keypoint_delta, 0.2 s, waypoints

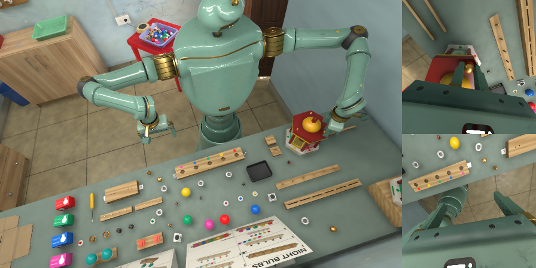R -256 733 425, 0 100 1, -98 0 -19, 110. L 478 864 481, -1 100 0, -44 0 -90, 23. Base. Camera 1042, -10 86 50, 99 11 0

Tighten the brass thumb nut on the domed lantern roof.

R500500500 L500500500503501525497501474 B500500500
